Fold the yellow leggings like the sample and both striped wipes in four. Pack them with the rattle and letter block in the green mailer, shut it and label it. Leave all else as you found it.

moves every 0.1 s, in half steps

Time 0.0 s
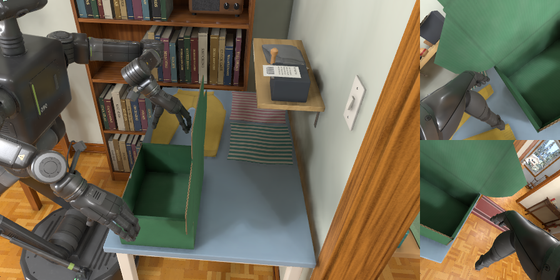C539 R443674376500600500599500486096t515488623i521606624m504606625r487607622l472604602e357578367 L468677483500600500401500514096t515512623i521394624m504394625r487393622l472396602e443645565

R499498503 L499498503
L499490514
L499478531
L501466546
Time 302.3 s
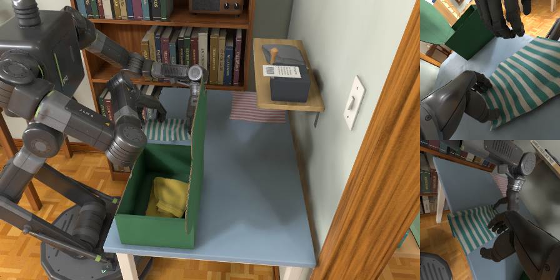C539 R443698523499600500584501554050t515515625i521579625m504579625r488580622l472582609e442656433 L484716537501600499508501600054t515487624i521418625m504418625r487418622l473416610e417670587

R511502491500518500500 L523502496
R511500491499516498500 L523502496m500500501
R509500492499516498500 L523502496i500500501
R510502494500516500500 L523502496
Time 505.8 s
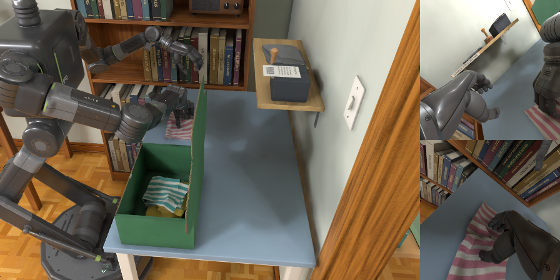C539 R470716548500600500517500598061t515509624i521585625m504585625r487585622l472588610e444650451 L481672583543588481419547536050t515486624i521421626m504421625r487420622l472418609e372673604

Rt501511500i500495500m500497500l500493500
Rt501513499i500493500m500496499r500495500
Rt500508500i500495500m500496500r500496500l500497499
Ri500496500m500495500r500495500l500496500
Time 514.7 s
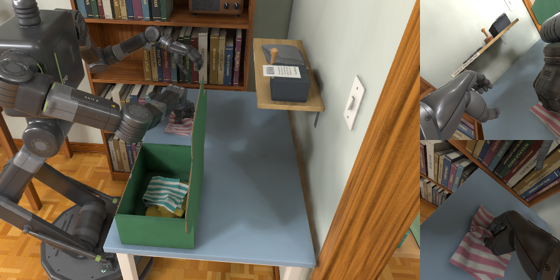C539 R470716548500600500517500598007t516539622i521560624m504562624r487558621l472560610e444650452 L481672583543588481419547536050t515486624i521421626m504421625r487420622l472418609e372673604

Rt500506498i500495499
Rt500507498m500497499
Rl500499500
Rt500507498r500499500
Rt500508498i499495499r500498500
Rm500498500l500499500
hold
Rt500508497i500494498m500498500r500499500l500498500
Ri500493498m500497500r500498500
hold
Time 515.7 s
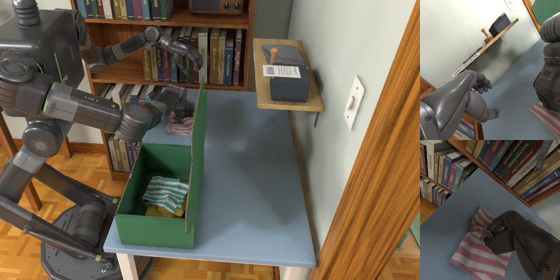C539 R470716548500600500517500598004t516540623i521559625m504559624r487556621l472558610e444650452 L481672583543588481419547536050t515486624i521421626m504421625r487420622l472418609e372673604

Rt500508497
Rt500509497
Rl500499500
hold
Ri500493498
hold
Rr500499500
Rm500497499
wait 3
R499494498
R499486498
R499478498
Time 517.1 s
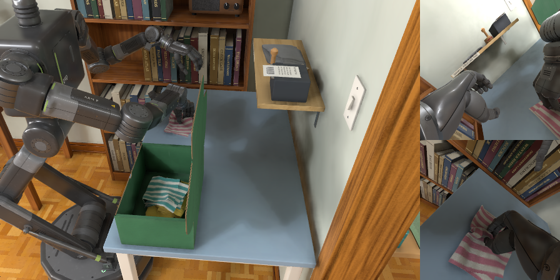C539 R470715548499600500517501598003t516540623i521558625m504558624r487554621l472556610e444650451 L481672583543588481419547536050t515486624i521421626m504421625r487420622l472418609e372673604

R499474498t500510496
R500474500
R500476500
R499476498
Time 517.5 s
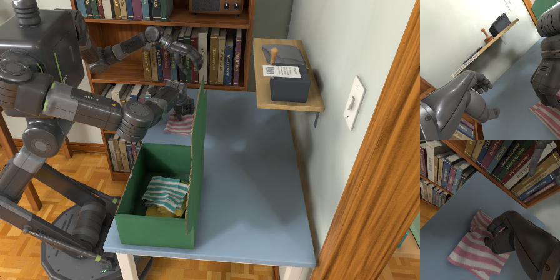C539 R470711548500600500517500598003t516540623i521558625m504558624r487554621l472556610e446648451 L481672583543588481419547536050t515486624i521421626m504421625r487420622l472418609e372673604

R499476498
R499476498
R499476498
R499476498
